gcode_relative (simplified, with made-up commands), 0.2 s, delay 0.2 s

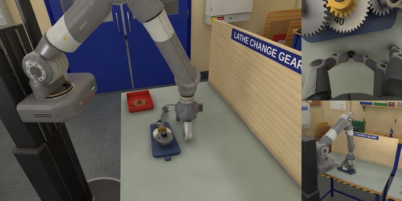R 566 75 11, 0 0 -100, -8 100 0, 9, tips 0 -19 158, 30 112 167, 0 13 160, -30 111 168. Base. Camera 544 -642 619, -15 85 -51, 99 12 -9

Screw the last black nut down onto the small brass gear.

G91 G1 X0.1 Y0.6 Z20.7 A0.0 B0.0 C0.0 S0.0
M100 (index) 0.0 -4.3 2.4
M100 (ring) 0.0 -3.7 2.7
